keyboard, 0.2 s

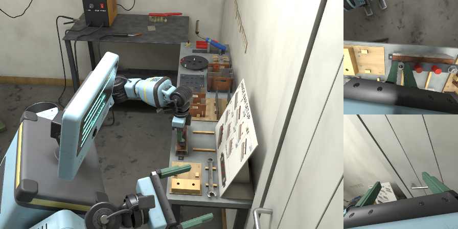R 60 567 448, 92 7 39, 36 29 -89, 110. L 46 909 1019, 0 100 0, 23 0 97, 16. Base. Camera 1827, 1 61 79, 100 -1 0

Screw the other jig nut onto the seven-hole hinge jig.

L> r7 q2 x16
